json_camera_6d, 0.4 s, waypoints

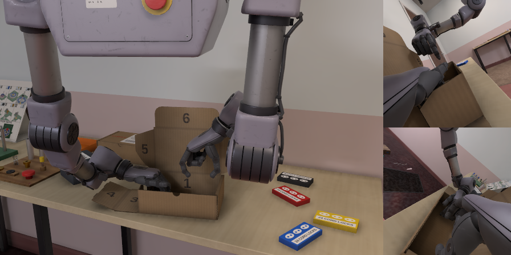R 25 133 1067, 1 96 27, -98 -4 20, 35, tips 15 12 119, 24 80 120, 5 44 74, -11 40 66, -27 37 59. L -95 226 1126, 46 89 -2, -86 46 21, 0, tips 56 -103 74, 22 -62 125, 5 -58 125, -12 -56 118, -31 -63 110. Base. Camera 533, -1 -96 -27
{"right": {"position": [0.025, 0.133, 1.067], "rotation": [-0.201, 0.266, -0.943, -0.979, -0.040, 0.198], "gripper": 0.035, "thumb": [0.015, 0.012, 0.119], "index": [0.024, 0.080, 0.120], "middle": [0.005, 0.044, 0.074], "ring": [-0.011, 0.040, 0.066], "little": [-0.027, 0.037, 0.059]}, "left": {"position": [-0.095, 0.226, 1.126], "rotation": [-0.191, 0.082, -0.978, -0.865, 0.457, 0.207], "gripper": 0.000, "thumb": [0.056, -0.103, 0.074], "index": [0.022, -0.062, 0.125], "middle": [0.005, -0.058, 0.125], "ring": [-0.012, -0.056, 0.118], "little": [-0.031, -0.063, 0.110]}, "base": [0.000, 0.000, 0.000]}

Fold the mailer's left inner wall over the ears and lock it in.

{"right": {"position": [0.010, 0.149, 1.074], "rotation": [-0.175, 0.268, -0.947, -0.984, -0.042, 0.170], "gripper": 0.033, "thumb": [0.015, 0.015, 0.118], "index": [0.023, 0.077, 0.118], "middle": [0.005, 0.044, 0.073], "ring": [-0.011, 0.040, 0.065], "little": [-0.027, 0.037, 0.060]}, "left": {"position": [-0.097, 0.230, 1.125], "rotation": [-0.188, 0.075, -0.979, -0.870, 0.450, 0.201], "gripper": 0.000, "thumb": [0.056, -0.103, 0.074], "index": [0.022, -0.062, 0.125], "middle": [0.005, -0.054, 0.124], "ring": [-0.012, -0.056, 0.119], "little": [-0.031, -0.063, 0.110]}, "base": [0.000, 0.000, 0.001]}
